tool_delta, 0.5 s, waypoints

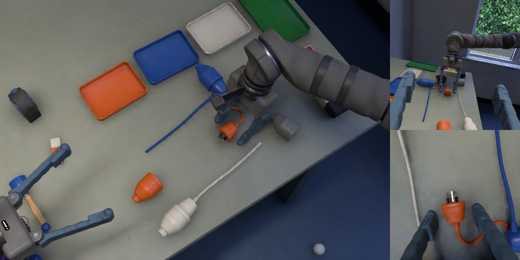R 102 1092 454, -20 97 -17, -68 -1 74, 56. L -172 864 256, 81 7 58, 58 -2 -81, 124. Camera 1118, 1 93 38, 100 -2 0

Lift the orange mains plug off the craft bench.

R500500506500500500460 L500500500
